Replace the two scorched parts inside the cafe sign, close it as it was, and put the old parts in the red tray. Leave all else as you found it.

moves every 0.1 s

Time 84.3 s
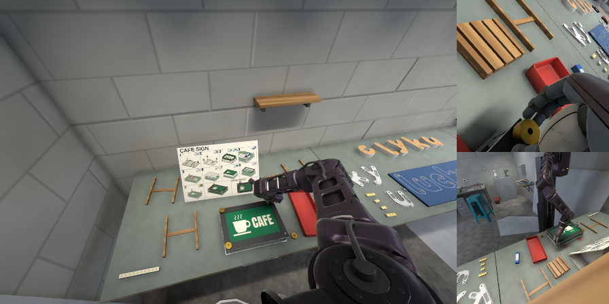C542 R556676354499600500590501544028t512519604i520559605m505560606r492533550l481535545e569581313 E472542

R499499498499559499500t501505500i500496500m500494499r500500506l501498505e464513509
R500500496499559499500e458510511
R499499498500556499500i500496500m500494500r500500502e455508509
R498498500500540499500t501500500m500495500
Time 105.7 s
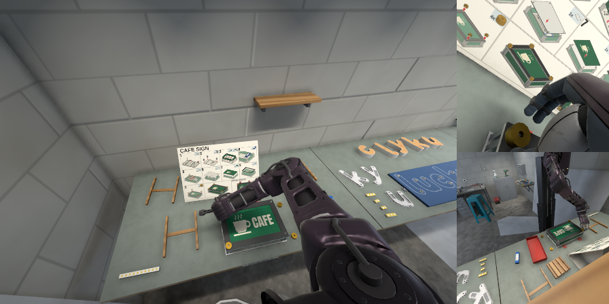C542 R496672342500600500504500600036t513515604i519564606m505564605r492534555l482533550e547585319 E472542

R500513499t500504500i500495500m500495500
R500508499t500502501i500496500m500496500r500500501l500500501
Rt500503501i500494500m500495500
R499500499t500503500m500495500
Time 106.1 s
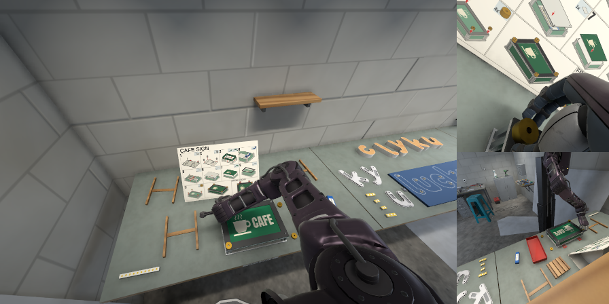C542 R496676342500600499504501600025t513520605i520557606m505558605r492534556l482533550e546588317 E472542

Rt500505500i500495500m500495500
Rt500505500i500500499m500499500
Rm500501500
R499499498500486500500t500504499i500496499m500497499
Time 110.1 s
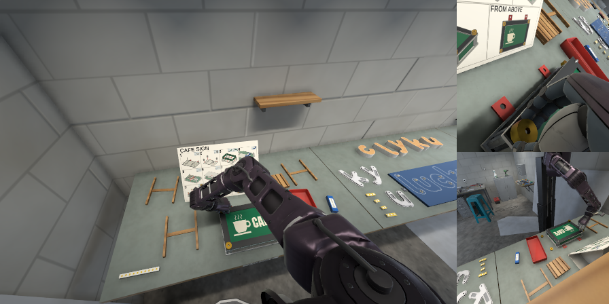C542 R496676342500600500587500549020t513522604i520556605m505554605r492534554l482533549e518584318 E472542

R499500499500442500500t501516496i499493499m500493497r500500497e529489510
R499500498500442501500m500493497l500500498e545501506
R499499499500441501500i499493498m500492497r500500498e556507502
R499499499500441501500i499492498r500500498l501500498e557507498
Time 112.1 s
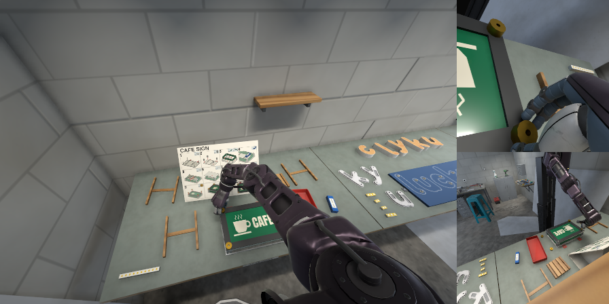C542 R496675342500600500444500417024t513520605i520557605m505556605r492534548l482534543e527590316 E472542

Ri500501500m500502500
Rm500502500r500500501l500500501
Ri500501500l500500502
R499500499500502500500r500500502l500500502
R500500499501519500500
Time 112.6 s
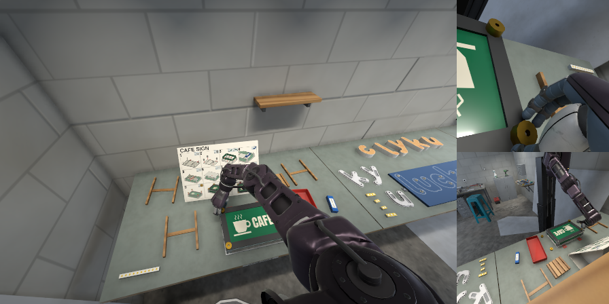C542 R496675342500600500443500418027t512519605i520559605m505559605r492534549l482534545e527590316 E472542

R500500499501538500500r500500502l500500501
R501498499500550501500i500499500
R500498499500555501500r500500502
R499498498500558500500l500500501
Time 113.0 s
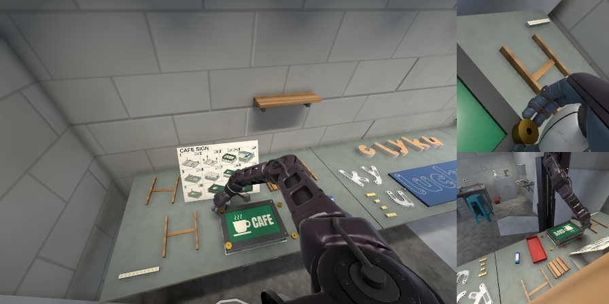C542 R495676342500600500405500470027t512519605i520558605m505559605r492534551l482534546e547583319 E472542

R498499498500558500500i500501500r500499502
R499499499500558501500i500501500m501500500r500499502l500500501
R500499499501558501500r500500502l500500501
R500499499501558500500r500500502l501499503e503508496
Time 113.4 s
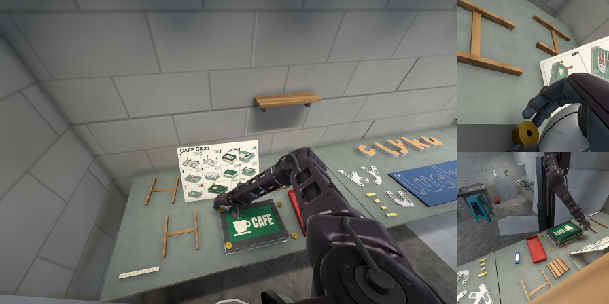C542 R495675342499600499415500552028t512519605i520559605m505559605r492533553l482534547e554578320 E472542

R500499499500558499500
R501500499500557499500l500500501
R500500499501557499500r500500501l500499501e480521495
R499500500501557499500e471518497
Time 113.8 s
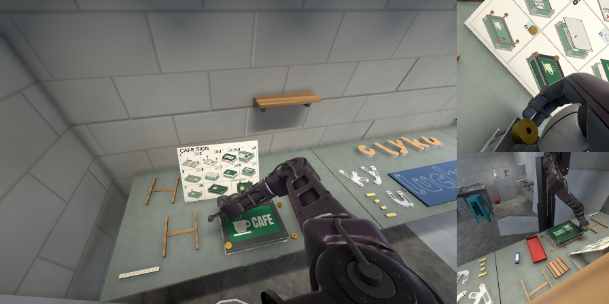C542 R496675342500600499482501598028t512519605i520559605m506559605r492533555l482533549e550586318 E472542

R498500500501557499500e466516496
R499501499500557499500e459508498
R499500499500557500500t500503500i500498500m500497500e451497502
R499499500501557499500t500506500i500496500m500495500e447490502
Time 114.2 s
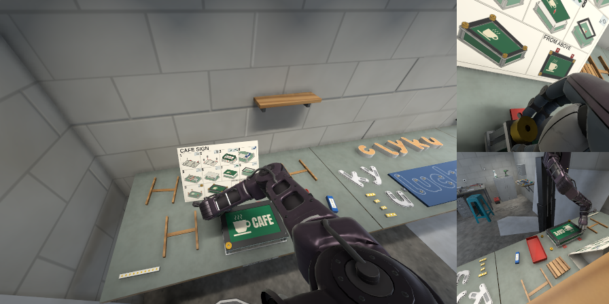C542 R496676341500600499553501585028t512519605i520559605m506559605r492533555l482532550e533589318 E472542

R498499501501557499500i500501500m500495500e449491498
R497498501500545500500t500505500i500502500m500494500e463494496
R498498501500526500500t501500500m500494500
R499499500500496500500t502505499i500497500m499496499e494492502
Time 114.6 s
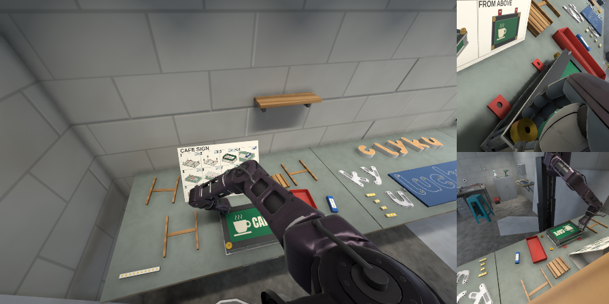C542 R496676342500600500595500531022t511523605i520559605m506556606r492533555l482532550e519586317 E472542

R499499500501465500500t502511497i499493499m499494497r500500498l500501498e504483509
R499499500500448500500t503517495i499491499m499492496l501500498
R499500499500444500500t501517495i499494498r500500497e530492509
R499500499500443500500i499494498m500492496l501500498e545501506
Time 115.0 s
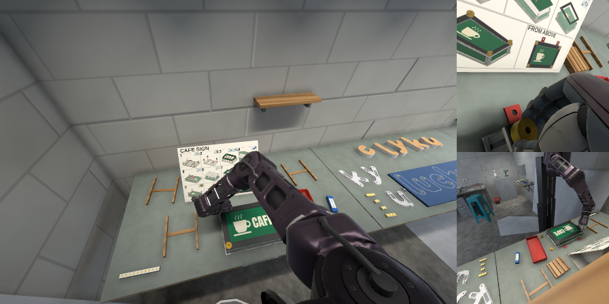C542 R496676342500600500561500579019t513524605i520556605m505554606r492533554l483533548e525581321 E472542

R499499499500442501500t500514496r500500498e554506502
R499499499500443501500t500515495r500500498l500500498e557507497
R498499499500443501500r500500498l500500498e552503494
R498499499501443501500t499515495r500500498
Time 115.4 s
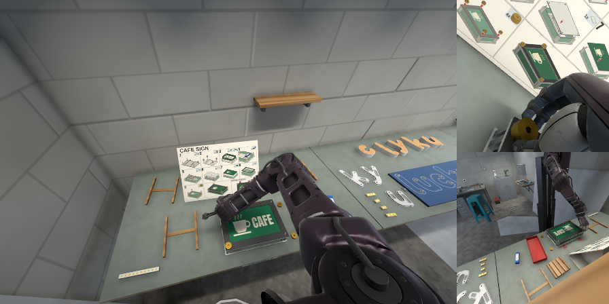C542 R496676342500600499482501598019t512524604i520556605m504554605r492533551l483533546e546583320 E472542

R498498499501442501500t499513496r500500498l500500498
R497498499500443500500t500515496r500500498e513486503
R497499499500443500500l500501498
R498498498500445500500t502516495r499501499
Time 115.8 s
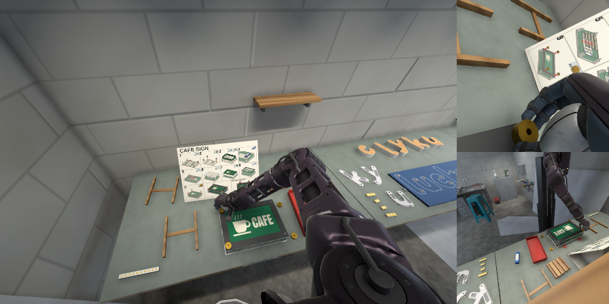C542 R495676342500600500420500560019t510523605i519555605m504554605r492533549l482533544e553578320 E472542

R499498498500447500500i500496499
R499499498499447500500
R499499498499445500500
R499499498499444500500i499495499r500501499l500501499
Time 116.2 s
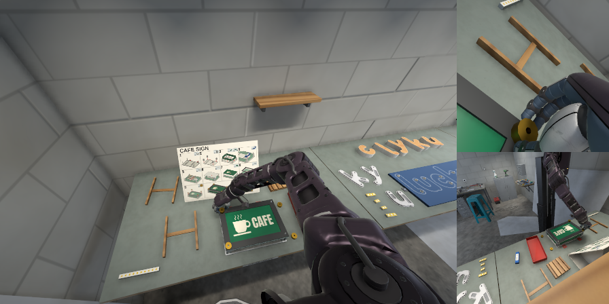C542 R495676342500600501401501485019t511524604i520555605m505554605r491534548l482534543e548582319 E472542

R499499497499444500500t501514496l500501500
R499498497499456500500t500506499i499498500m500496499
R498498497499475500500t500499500i501500500m500501500r500499501l500499500
R499499497500489500500t500497500i500502500m500503500l500499500
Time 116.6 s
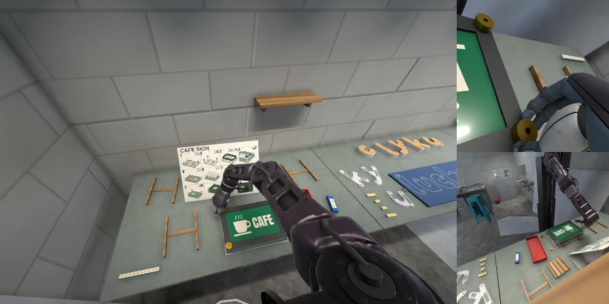C542 R496675342500600500436500423020t512522605i520556605m504554606r492534548l482535543e532589317 E472542

R500499497500496500500t500497500i500503500m500504500
hold
Ri500499500
hold
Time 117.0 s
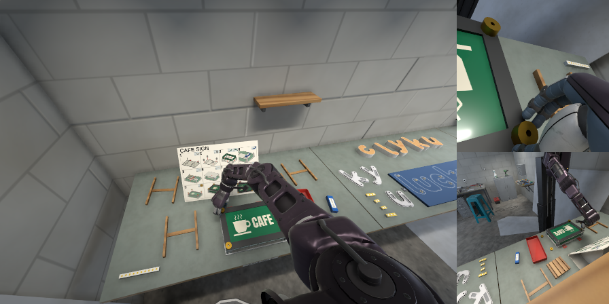C542 R496675342500600500439500421026t512520605i520559605m504558606r492533548l482534543e530590317 E472542

R499500499500516500500
R499500499501538500500
R500499499501552500500
R501498498500556500500
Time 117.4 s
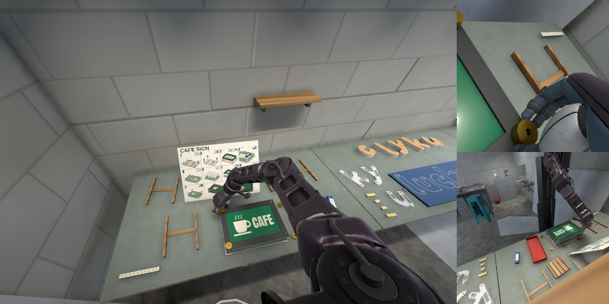C542 R496676342500600501411501455026t512519605i520557605m504558606r492533548l482534543e544585319 E472542

R499498498500559501500i500501500m500501500l501500501
R498498498500559501500r500500502
R499498499500558501500i500501500l500500501
R499499499500557501500i500501500l500500501e501496501
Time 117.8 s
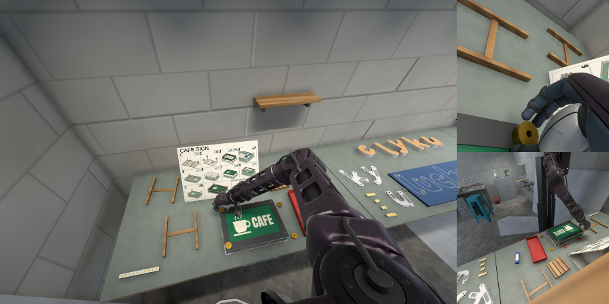C542 R495675342500600500408500538027t512519605i520557605m504559606r492533550l482534544e553578320 E472542

R500500499500557500500i500501500r500500502l500500501e503511495
R501501499500557499500t501500500l500500501
R501500499500557499500m501500500r500500502l500500501
R499499499500557499500r500500502l500500501e478521495
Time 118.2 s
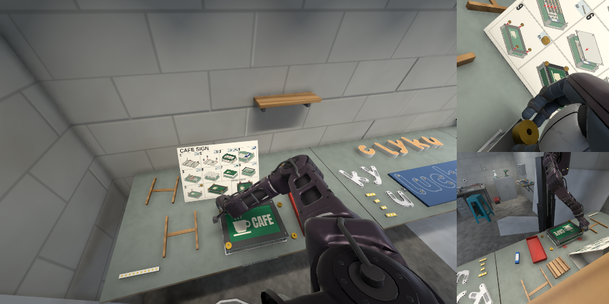C542 R495675342499600499466500594027t512519605i520558605m505559606r492533552l482534545e552584318 E472542

R499500499500558499500l500500501e468518497
R499500500501558499500r500500502l500500501e463516497
R499500499501558499500l500500501e456507499
R499500499500557499500t500503500m500498500r500500502l501499504e449495502
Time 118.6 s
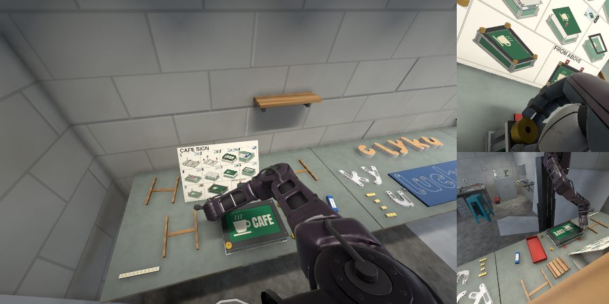C542 R496676341499600499548501588027t512519605i520559605m505559606r492533554l482534547e538590317 E472542

R498499500500557499500t500506500i500496501m500494500e446489502
R498499500500557499500t500506500i500500501e450490498
R497498500501546500500t500506500i500501500m500494500e463495495
R497498501501528500500t501500499m500494499
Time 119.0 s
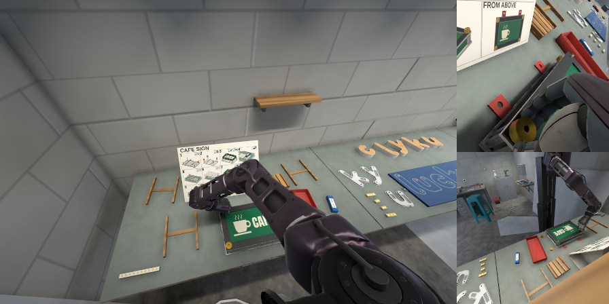C542 R496675341500600499594500535021t511523605i520558606m505555606r492533555l482533550e519586317 E472542

R499499501500498500500t501505499i499494499m500496498e495495501
R499499500500467500500t502510497i499491499m499493497r500501498l500500498e507485509
R499499500501448500500t502517495i499489498m499491496r500500497
R499499499500442500500t502518495e529489510
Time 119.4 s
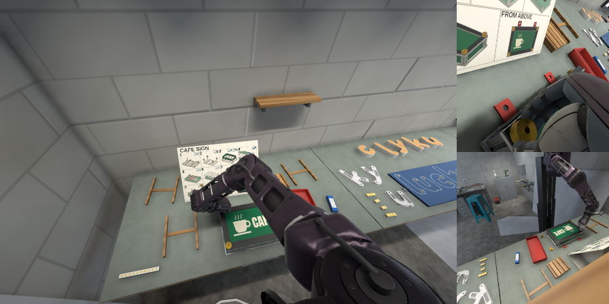C542 R496675342500600500587500550019t512523605i520556606m505554606r492534554l482533549e520582319 E472542

R499500499499440500500r500500498l501500498e545500506
R498500499499442501500t501516495r500500498e553505502
R498499499500441501500t501514496i499493498m500493497r500500498l501500498e556506498
R498499499501441501500t501515495i498492497m500492496r500500498l500500498e552502496
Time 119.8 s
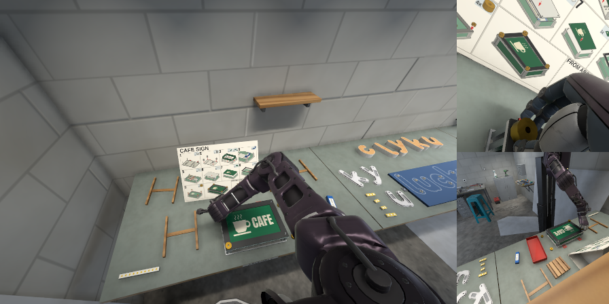C542 R496676342500600499518501598018t512524605i521556606m505554606r492533552l483533547e540583320 E472542

R498499499501441501500t501513496i499493498r500500498e545498495
R497499499500442501500t501515496i499492498r500500498l500500498
R497498498500442501500t502516495i499492498r500501498
R497498498500441501500l500501498
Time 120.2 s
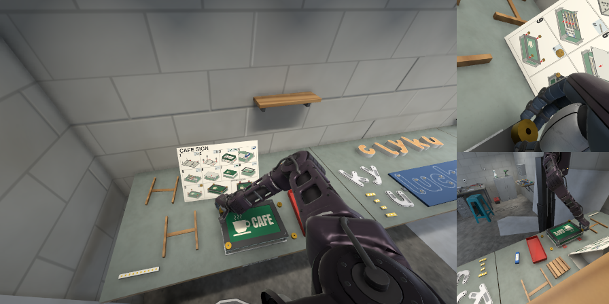C542 R495675342500600500438500578018t511523605i520555605m504554605r492533549l482533545e554579319 E472542

R498498498500442500500
R498498498500445500500i499494498r500501499
R498499497499445500500e487511498
R498499497499443500500
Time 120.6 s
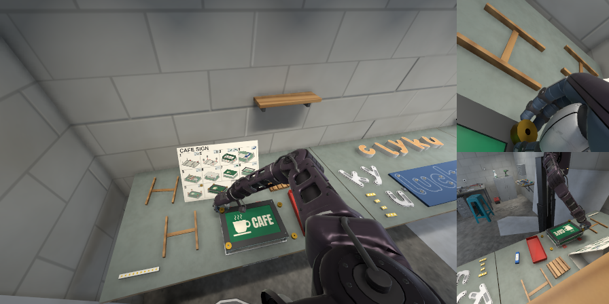C542 R495675342500600501400500496018t511523605i520554605m504553605r492535548l482534543e551580320 E472542

R499499497499442500500
R499499497500443500500t503516495m500493497r499501499l500501500
R499498497500454500500t501508498i499497499m500497499r500501500
R499498497499472500500t500499500i499500500m501500500r500499500l500499500
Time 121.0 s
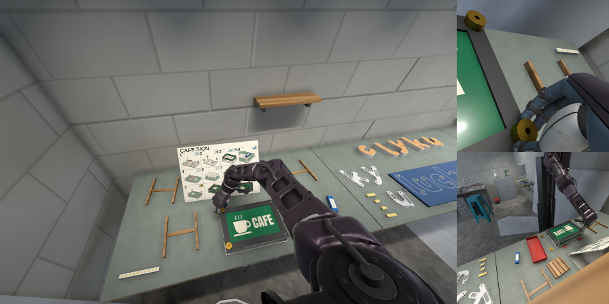C542 R496675342500600501433500426019t512523605i520555605m504553605r492535547l482535543e534588318 E472542

R499499497499501499500t499497500i500502500m500502500r500499500l500499500
R499499497500532499500t499496500i500504500m500504500
R500499498501551500500
R500499499500559501500i500502500
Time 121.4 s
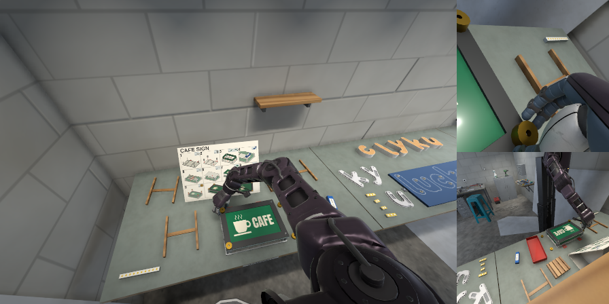C542 R496676342501600500413501451026t511519605i520558605m504557605r492534547l482534543e544585319 E472542

R499498499500559501500t501500500m500502500r500500502l501500501
R497498499500554501500t501500500r500500503l500500502
R497499498500549501500l500499503
R499500499500546500500t501501500m501501500r500501504
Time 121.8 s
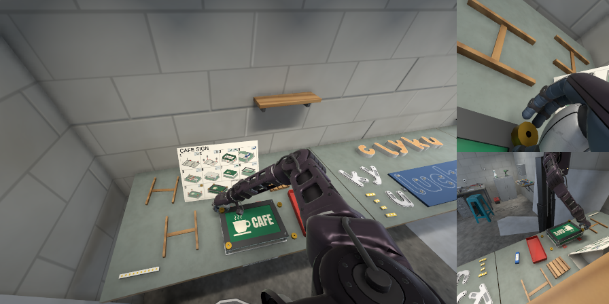C542 R495675342500600500404500527028t511519605i520559605m504559605r492534550l482533545e554578320 E472542

R500499500500547500500r500500503l501499504e499498501
R500499500501552500500r500500503
R501500499500556499500l500501502
R500500499500559499500r500500502l500500501
